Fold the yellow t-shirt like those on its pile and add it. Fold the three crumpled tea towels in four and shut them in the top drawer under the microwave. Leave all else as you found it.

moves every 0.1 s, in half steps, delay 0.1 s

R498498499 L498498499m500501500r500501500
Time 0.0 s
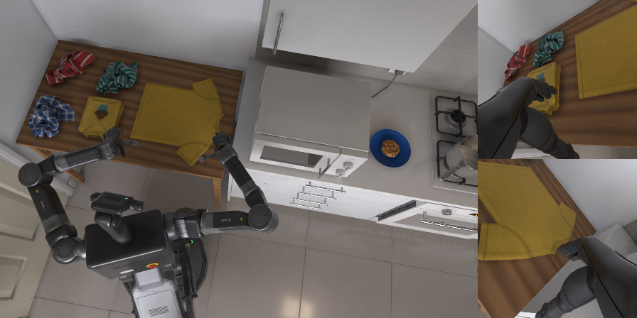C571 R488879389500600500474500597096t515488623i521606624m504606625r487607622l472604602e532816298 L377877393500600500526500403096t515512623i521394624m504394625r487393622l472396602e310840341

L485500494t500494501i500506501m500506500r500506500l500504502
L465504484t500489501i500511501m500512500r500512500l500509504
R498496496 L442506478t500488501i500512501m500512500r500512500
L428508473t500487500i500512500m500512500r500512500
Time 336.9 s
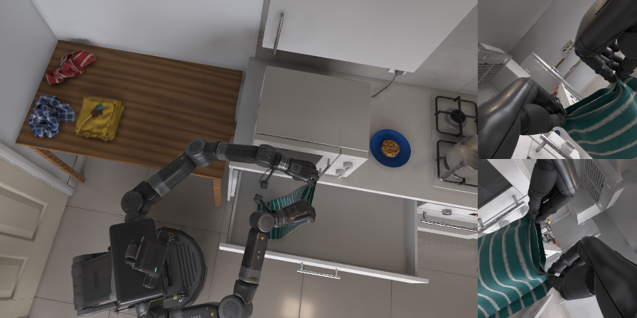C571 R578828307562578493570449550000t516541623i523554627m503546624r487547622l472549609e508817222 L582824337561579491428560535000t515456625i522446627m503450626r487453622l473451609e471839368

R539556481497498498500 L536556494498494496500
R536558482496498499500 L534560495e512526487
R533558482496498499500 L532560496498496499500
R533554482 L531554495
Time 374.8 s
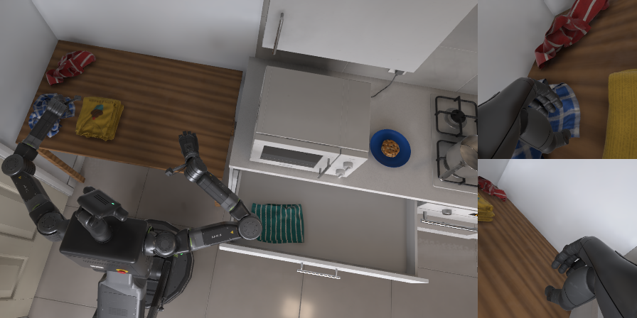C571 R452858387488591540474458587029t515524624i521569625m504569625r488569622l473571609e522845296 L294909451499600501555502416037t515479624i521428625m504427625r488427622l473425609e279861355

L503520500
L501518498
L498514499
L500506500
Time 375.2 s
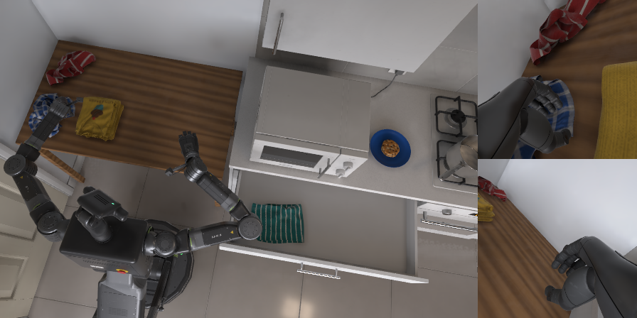C571 R452858387488591540474458587029t515524624i521569625m504569625r488569622l473571609e522845296 L294914451499600501555501416037t515479624i521428625m504427625r488427622l473425609e280863355

Lt500499500r500502500l500502500
Lt501493500i499502500m500502500r500505500l500505500
Lt501488498i499505499m500503499
Lt502481496i499509499m500506499l500504500
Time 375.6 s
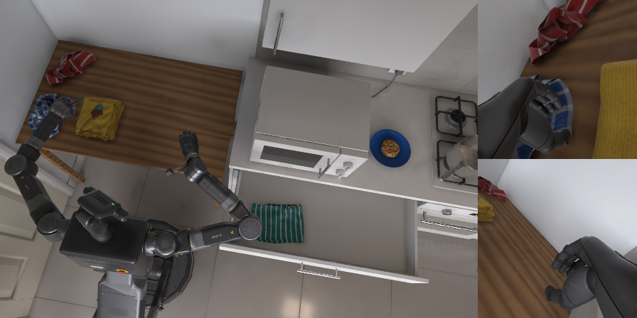C571 R452858387488591540474458587029t515524624i521569625m504569625r488569622l473571609e522845296 L294915451499600501555501416036t514479624i521428625m504427625r488429622l473427609e280863355

L497502500t503472490i500515496m500509497r500503500l500503500
L497500500t503472488i500517495m500510497r500503500l500504500
L497500500t502479491i500514496m500509498r500505500l500505500
L499498502i499512496m500506499r500505500l500505500
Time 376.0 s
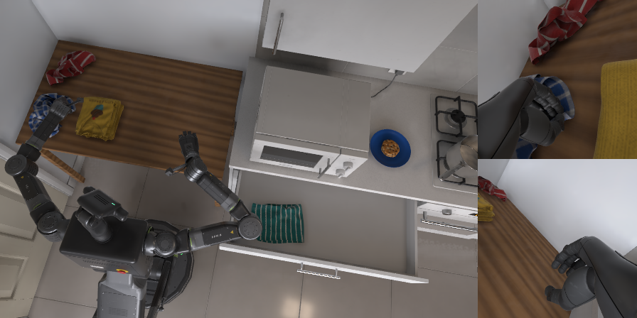C571 R452858387488591540474458587029t515524624i521569625m504569625r488569622l473571609e522845296 L294915452499600501555501416000t516453617i521440622m504437623r488434622l473432609e281864355

L498498503i499513496m500505500r500505500l500505500
Lt502489495i499515495m500505499r500505500l500505500
L496498502t503488494i500516494m501505499r500504500l500504500
L496498502t503486493i500516494m501505499r500504500l500504500
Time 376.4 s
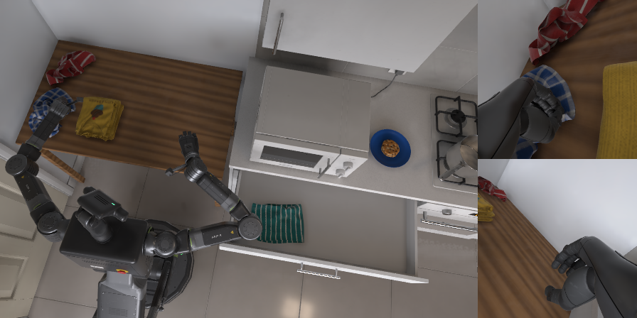C571 R452858387488591540474458587029t515524624i521569625m504569625r488569622l473571609e522845296 L293915452499600501555501416000t516449616i520442624m504443622r488440622l473438609e281864356

L496500502t503485493i500517494m500506499r500503500l500503500
L498500503t503484492r500503500l500503500
L498500503t503483491i498517493m500507498r500503500l500503500
L498500503t503481490i497517493m501507498r500504500l500503500
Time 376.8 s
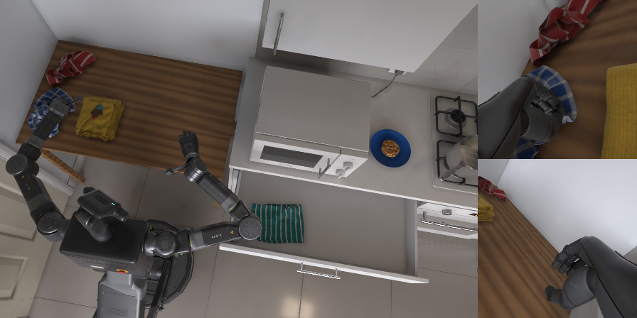C571 R452858387488591540474458587029t515524624i521569625m504569625r488569622l473571609e522845296 L292915453499600501555502416000t517449618i523444624m504446623r488444622l473443609e281864356

Lt503481489l500503500
L496500502i498518492m501507497
L496500502t503480489m500508497r500501500l500502500
L496500502i499519492
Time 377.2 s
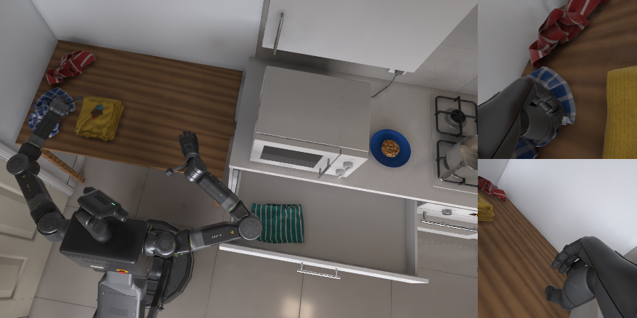C571 R452858387488591540474458587029t515524624i521569625m504569625r488569622l473571609e522845296 L292915454499600501555502416000t516449619i520444625m504447624r488448622l473446609e282864357

Lr500501500
Lt505479487i502521491l500501500
L497502498t505478487m501507496r500502500
hold
L497498498
L494486498
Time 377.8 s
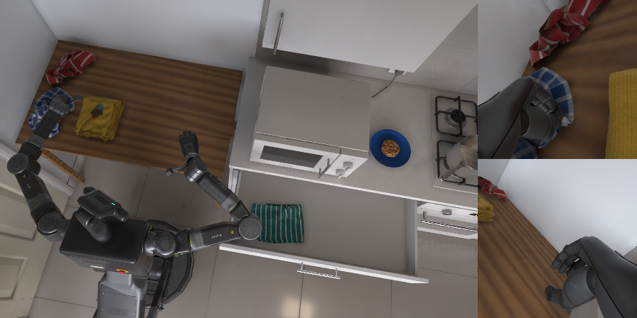C571 R452858387488591540474458587029t515524624i521569625m504569625r488569622l473571609e522845296 L292915455499600501555502416000t515449619i517443625m503448624r488450622l473448609e283864357

L491472499e496482499
L491456499
L490448497
L490446500
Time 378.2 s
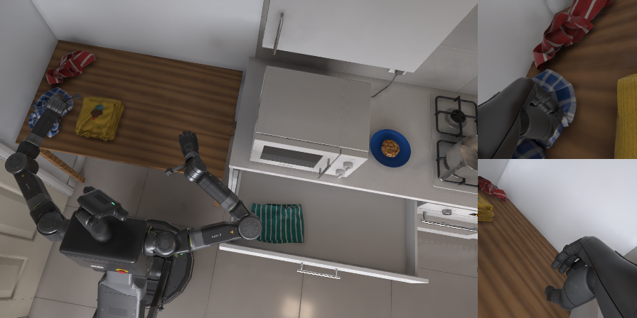C571 R452858387488591540474458587029t515524624i521569625m504569625r488569622l473571609e522845296 L291910455499600501555501416000t515449619i517443625m503447624r488451622l473448609e282861357

L490448500
L493456500
L493462500
L496478499
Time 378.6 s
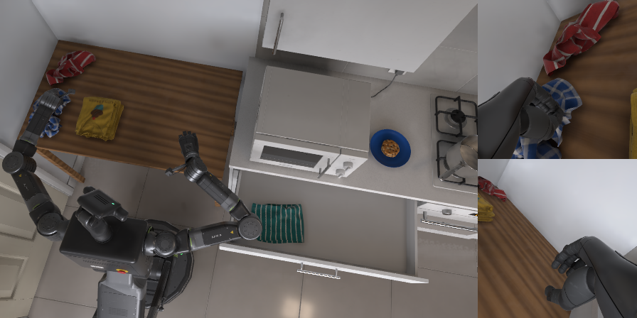C571 R452858387488591540474458587029t515524624i521569625m504569625r488569622l473571609e522845296 L289900455499600501555501416000t515449619i517443625m503447624r488451622l473448609e281857357

hold
hold
hold
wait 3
Rt500495500i500505500m500505500r500505500l500506500 L496482495503500502500
